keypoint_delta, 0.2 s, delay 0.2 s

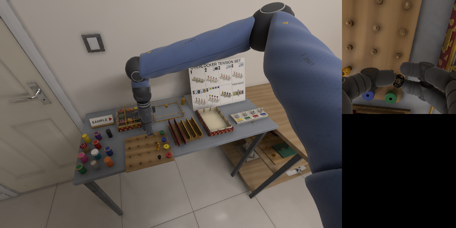R -127 594 497, -1 100 -1, -37 0 93, 7, tips 0 -17 158, 15 10 159, -15 15 160. Base. Head 4 43. Camera 655, 0 69 73, 100 0 0

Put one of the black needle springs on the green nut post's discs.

R499493499500500505503500497t500501500i500500500m500497499 B500500500 E500500
